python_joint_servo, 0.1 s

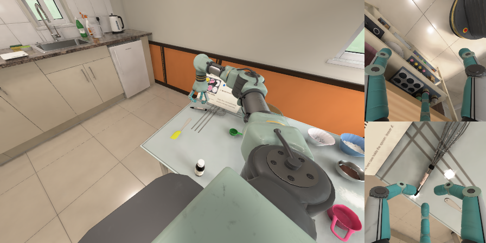R joints 83 59 -82 57 121 -113 -84, 519 -564 73, -4 -3 -100, -47 88 0, 40, tips 0 -28 133, 24 14 133, -24 14 132. L joints 93 132 -82 114 -131 124 -152, 67 622 140, 0 0 -100, -1 -100 0, 142, tips 0 82 147, 71 -41 147, -71 -41 147. Torso joints 268. Base. Head -40 45. Camera 85 -52 547, 54 -46 -70, -64 -77 0
right.servo_j([1.449, 1.035, -1.424, 0.995, 2.116, -1.973, -1.464])
right.gripper.move(0.040)
right.move_thumb(0.000, -0.028, 0.133)
right.move_index(0.024, 0.014, 0.133)
right.move_middle(-0.024, 0.014, 0.132)
left.servo_j([1.620, 2.312, -1.427, 1.987, -2.289, 2.172, -2.661])
left.gripper.move(0.142)
left.move_thumb(0.000, 0.082, 0.147)
left.move_index(0.071, -0.041, 0.147)
left.move_middle(-0.071, -0.041, 0.147)
torso.move(0.268)
base.move(0.000, 0.000, 0.000)
head.move(-0.698, 0.781)

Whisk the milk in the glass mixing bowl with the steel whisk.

right.servo_j([1.397, 1.024, -1.411, 0.975, 2.078, -1.912, -1.520])
right.gripper.move(0.039)
right.move_middle(-0.024, 0.014, 0.133)
head.move(-0.697, 0.780)
